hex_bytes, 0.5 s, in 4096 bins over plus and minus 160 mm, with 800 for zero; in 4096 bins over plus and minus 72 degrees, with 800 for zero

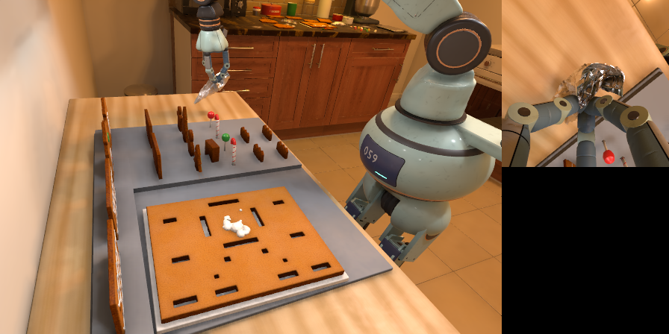R -81 323 991, 13 99 6, 65 -4 -76, 2, tips 0 -14 146, 6 2 146, -4 4 146. Base. Camera 447, 5 55 83, 100 -10 0

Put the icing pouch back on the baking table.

89872CAAC83B7407F1FFF800800800800800800800800800800800800
